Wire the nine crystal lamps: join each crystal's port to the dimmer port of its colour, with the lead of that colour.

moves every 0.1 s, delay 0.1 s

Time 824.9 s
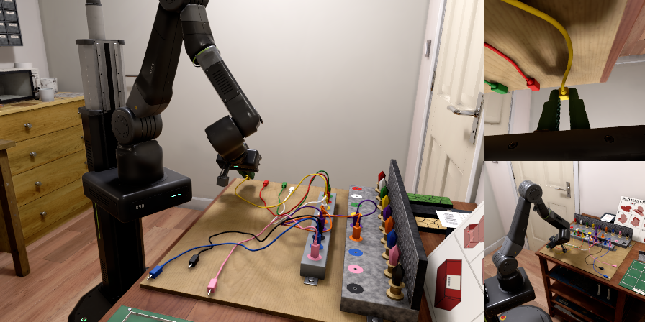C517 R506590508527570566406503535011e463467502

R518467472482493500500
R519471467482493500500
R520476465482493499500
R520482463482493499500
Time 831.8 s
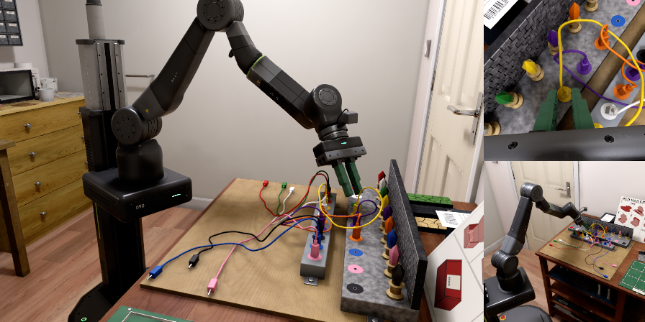C517 R564579447525582448408503461017e485478513

R488472516518506502500
R483477519518507501500
R478485522518507501500
R475493523519506502500
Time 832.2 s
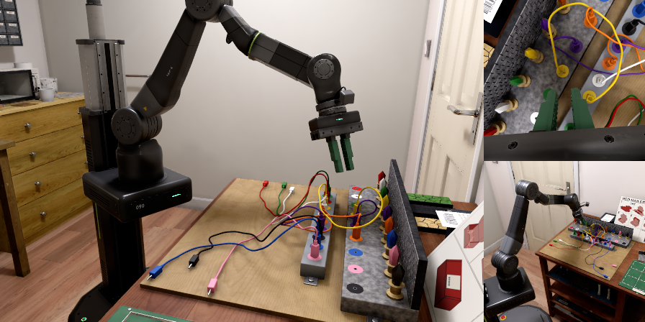C517 R559568455520593470405511472017e478472515

R474500523519507502500
R474505523518507502500
R473508523518507502500
R473509522518507501500
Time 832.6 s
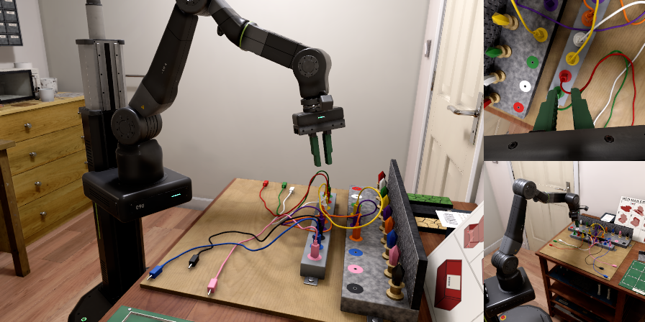C517 R548569465516599495402515485017e472468515

R474509522518507501500
R474509522518506502500
R474508523519506502500
R474508523519507501500
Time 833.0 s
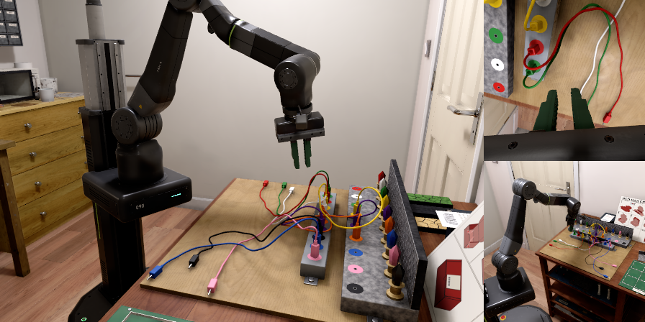C517 R537573475515597520401515498017e467466513

R474509522518507501500
R475511523518506502500
R476512523518506502500
R478513523518506501500
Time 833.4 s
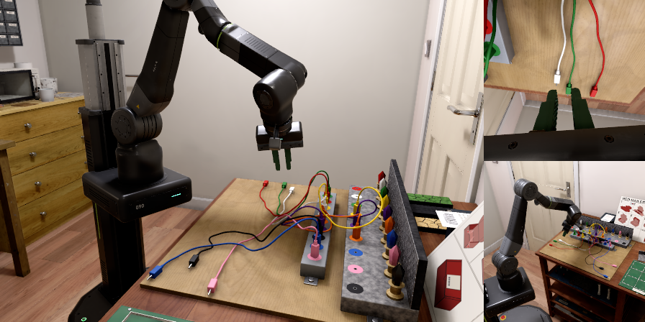C517 R526578485516588544402512512017e464466509

R479515524518506501500
R481517524518506502500
R484519522517506502500
R488518520515506501500
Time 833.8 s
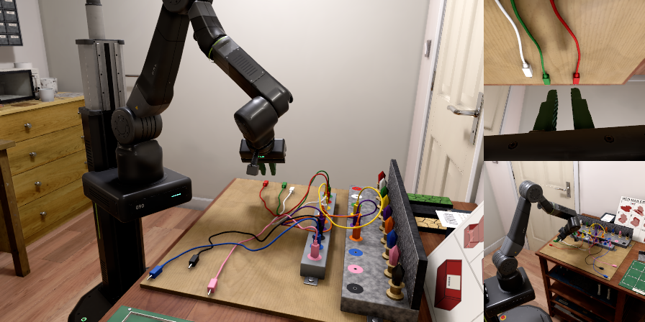C517 R518585495520574565403505524017e466468503

R491514515511504501500
R494509510506502500500
R497504505
hold
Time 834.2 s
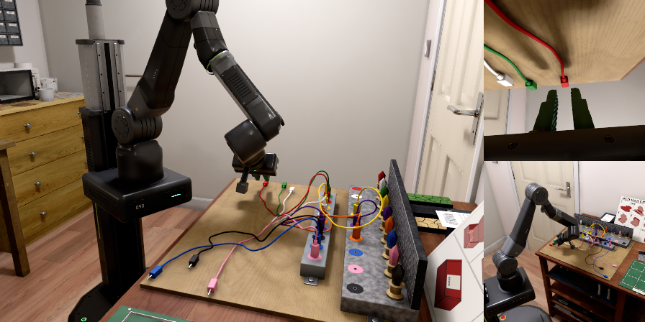C517 R515590501523564573405501530017e469473497

hold
R500500500
hold
R500501503
R501503506500499500500
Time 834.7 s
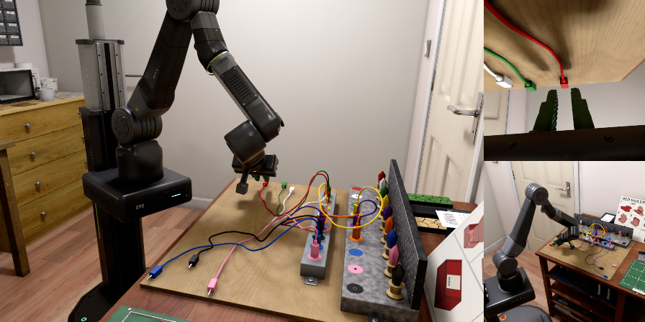C517 R515591501523564573405501530017e469473497

R502507510500498500500
R504510513500498500500
R504510515500498500500
R504510515
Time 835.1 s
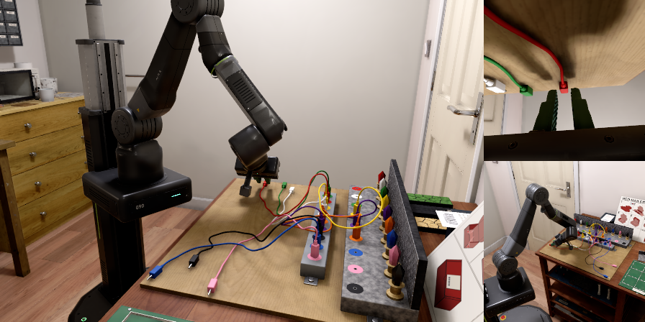C517 R517594505521564574404500527017e472475498

R503508511500499500500
R501504507
R500501503
hold
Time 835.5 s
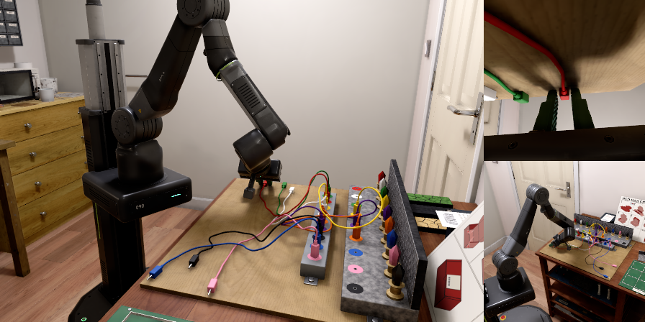C517 R518597510520564574403500526017e476476499

R500500500500500500483
hold
hold
hold
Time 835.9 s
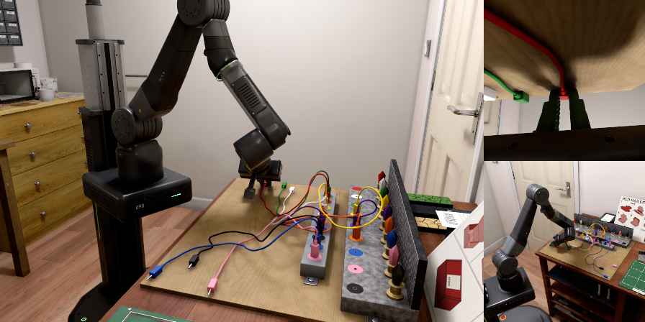C517 R518597510520564574403500526011e476476499

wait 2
R501495499
R504489498498500499500
R508482496493497498500
R512476495488494497500
